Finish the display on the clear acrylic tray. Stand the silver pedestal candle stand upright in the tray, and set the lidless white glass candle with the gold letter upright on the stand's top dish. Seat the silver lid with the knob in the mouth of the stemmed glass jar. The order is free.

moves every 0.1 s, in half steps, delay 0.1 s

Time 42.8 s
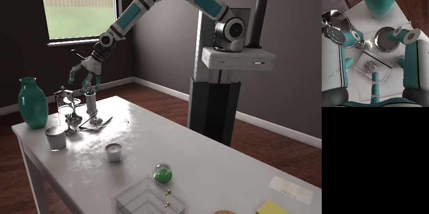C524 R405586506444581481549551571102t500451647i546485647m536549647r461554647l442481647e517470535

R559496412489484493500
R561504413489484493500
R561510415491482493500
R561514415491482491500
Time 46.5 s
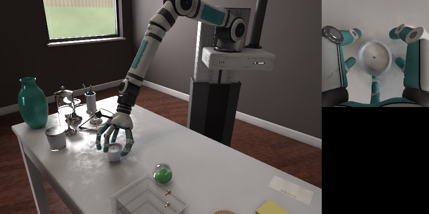C524 R456629435479581446529558576092t500446647i551483647m532544647r469544647l449483647e518494502

Rt500511500i490503500m493491500r506491500l511504500
Ri489504500
Ri489504500m495492500l511504500
Ri490503500l511503500
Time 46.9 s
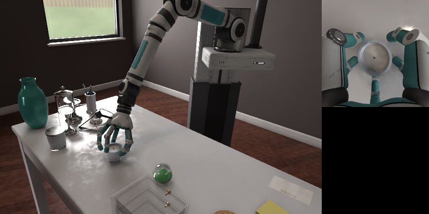C524 R456629435479581446529558576074t500456647i543486647m526537647r473537647l457486647e518494502

Ri491503500r503496499
Rr504495499
Ri494502499m499499499r504495498l507503498
Ri491503498m498499499r504495498l510504497
Ri488504496m498498499r504495497l513505496
Ri486504495m497498499l514506495
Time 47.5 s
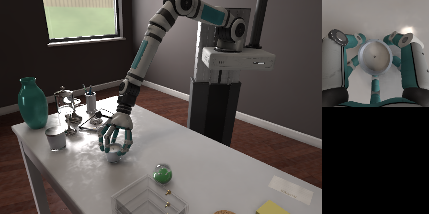C524 R456629435479581446529558576070t500457647i536489648m526535647r475535646l465489647e518494502

Ri485504495l515505495
Rm496497499r503494499
R502496502
R502486502
R502474502
R502462502
R502456502
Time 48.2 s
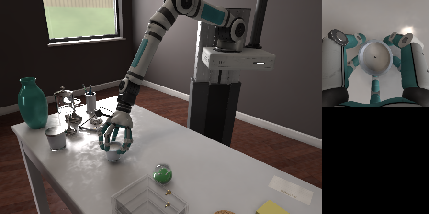C524 R456626435479581446529558576070t500457647i536489647m525536646r475535646l465489647e518492503

R502460502
R502470502
R502484502
hold
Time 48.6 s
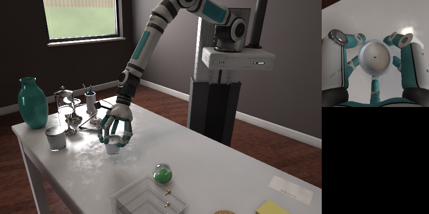C524 R456619435479581446529558576070t500457647i536489647m525536646r475535646l465489647e520486504

R502496500
hold
R502494504
R497488514500502500500
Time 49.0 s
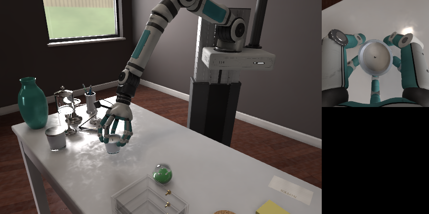C524 R456618435479581446529558576070t500457647i536489647m525536646r475535646l465489647e520486504

R492480527500506500500
R487474543500510500500
R484470555500512500500
R474466568500516500500
